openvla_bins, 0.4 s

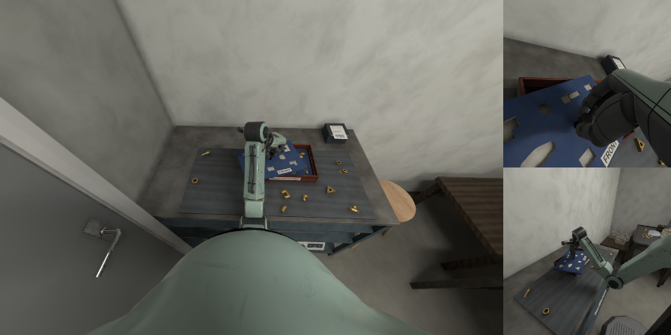R 94 -67 816, 2 59 81, 72 -57 40, 15, tips 20 39 148, 30 72 150, 8 73 149, -13 52 68. Base. Camera 1544, 0 -60 -80

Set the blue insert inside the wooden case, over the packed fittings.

172 115 140 127 162 172 0 128 128 128 128 128 128 128 128 128 128 128 128 128 128 128
